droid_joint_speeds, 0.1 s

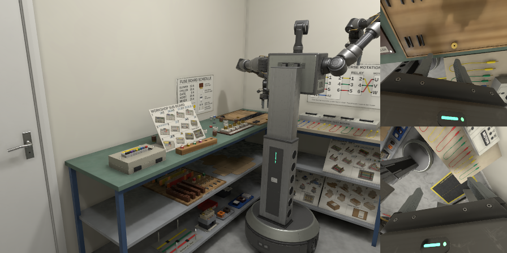R joints -30 146 62 116 -77 47 101, 417 -259 532, 0 0 -100, 90 -44 0, 110. L joints 87 63 -112 123 -70 -14 39, 378 396 138, 0 0 -100, 95 -32 0, 52. Torso joints 904. Base. Camera -1971 -853 635, 71 66 -25, 68 -73 -1

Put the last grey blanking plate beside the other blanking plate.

[0.01, 0.00, 0.01, 0.01, 0.00, 0.00, 0.02, 0.00, -0.02, 0.42, 0.02, -0.04, 0.02, 0.02, 0.18, 0.53, 0.000, 0.000, 0.000, 0.00]
